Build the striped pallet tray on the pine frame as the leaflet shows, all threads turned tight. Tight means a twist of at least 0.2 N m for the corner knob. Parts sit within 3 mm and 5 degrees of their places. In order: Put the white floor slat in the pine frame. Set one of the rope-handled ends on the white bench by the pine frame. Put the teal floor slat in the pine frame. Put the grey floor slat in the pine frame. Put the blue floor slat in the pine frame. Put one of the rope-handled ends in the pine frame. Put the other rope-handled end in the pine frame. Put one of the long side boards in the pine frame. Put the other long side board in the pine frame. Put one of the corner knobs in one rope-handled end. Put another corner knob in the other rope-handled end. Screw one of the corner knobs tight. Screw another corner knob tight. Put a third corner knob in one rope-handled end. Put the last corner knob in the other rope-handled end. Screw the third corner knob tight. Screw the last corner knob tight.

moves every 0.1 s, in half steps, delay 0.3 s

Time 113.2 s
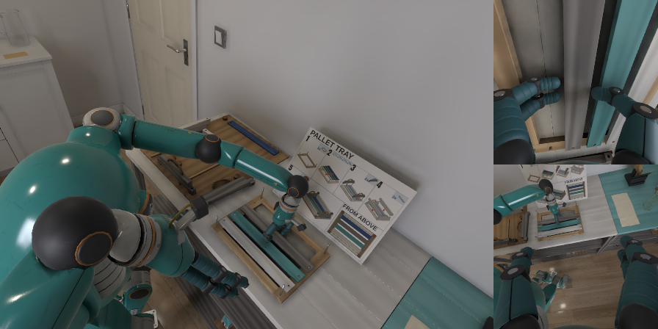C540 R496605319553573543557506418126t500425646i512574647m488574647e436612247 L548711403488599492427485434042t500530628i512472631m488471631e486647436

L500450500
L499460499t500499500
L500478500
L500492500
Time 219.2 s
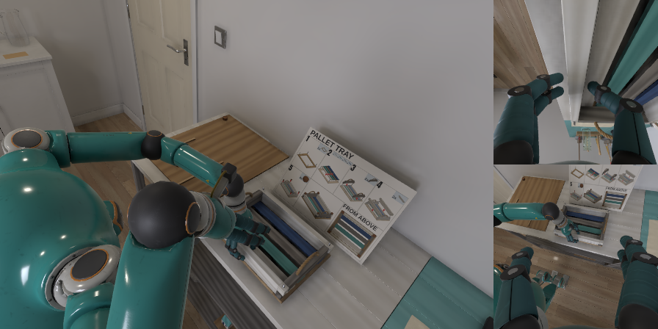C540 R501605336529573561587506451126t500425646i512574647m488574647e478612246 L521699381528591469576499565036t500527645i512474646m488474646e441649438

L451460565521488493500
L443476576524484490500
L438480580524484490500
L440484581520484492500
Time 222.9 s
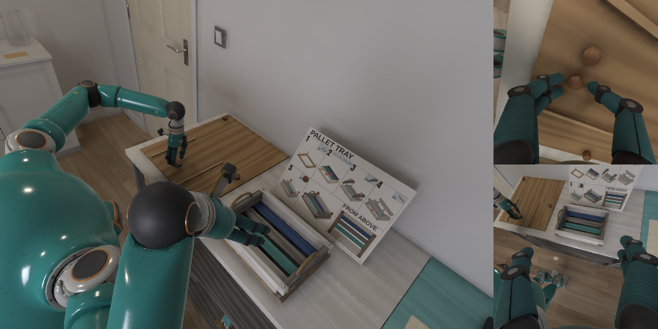C540 R501605336529573561587506451126t500425646i512574647m488574647e478612246 L450704486500600500539500592036t500527645i512474646m488474646e376636485

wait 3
L499500499t500496500i500504500m500504500
L499502499
Lt500496500i500504500
Lt500496500i500504500m500504500
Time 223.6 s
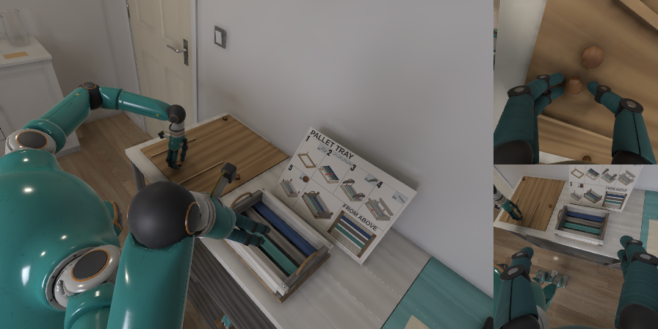C540 R501605336529573561587506451126t500425646i512574647m488574647e478612246 L451707487500600500539500592036t500527645i512474646m488474646e376637485

Lt500496500i500504500m500504500
Lt500496500i500504500
Lt500496500i500504500m500504500
L500498500t500498500i500504500m500504500
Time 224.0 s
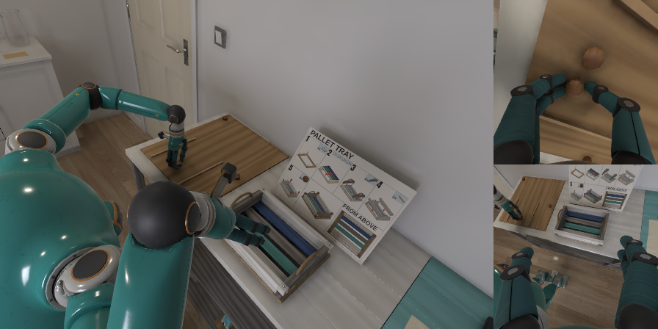C540 R501605336529573561587506451126t500425646i512574647m488574647e478612246 L450707486500600500539500592027t500522645i512478646m488478646e376637485

L500490500t500501500i500504500m500499500
L500478500t500497499i500502500m500502500
L500464500t500490496i500505498m500506498
L500458500t500483493i500509496m500511496
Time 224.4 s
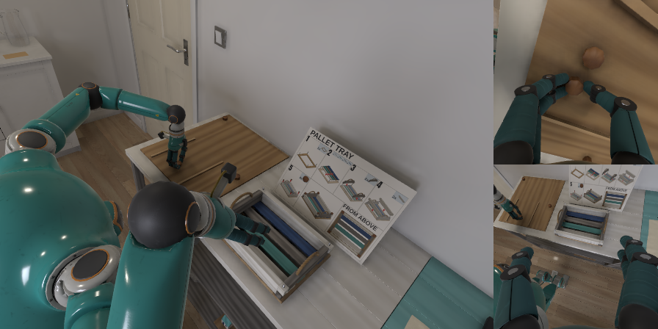C540 R501605336529573561587506451126t500425646i512574647m488574647e478612246 L450707486500600500539500592021t500519646i512482647m488481647e376637485

L500460500t500488496i500508497m500509497
L500468500t500489496m500509497
L499482501i500509497m500510497
L500494500t500488496
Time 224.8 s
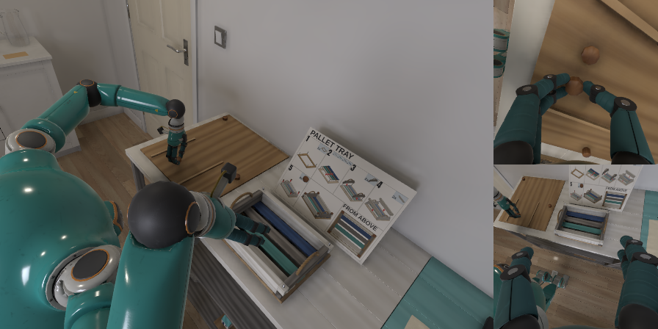C540 R501605336529573562587506451126t500425646i512574647m488574647e478612246 L450700486500600500539500592018t500518645i512483646m488481646e376634485

hold
hold
Li500510496
Lt500487495m500511496
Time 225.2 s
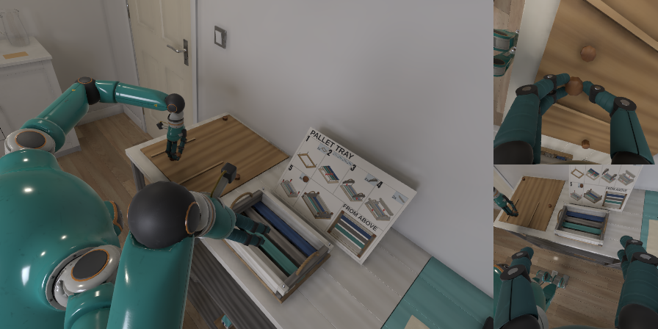C540 R501605336529573561587506451126t500425646i512574647m488574647e478612246 L450696486500600500539500592018t500517645i512483646m488482646e375632485

R501502501497500500500
R507508507493500499500
R514518514489500497500 Lt500486494i500510496m500511496
R521526521483500497500 Lm500512496
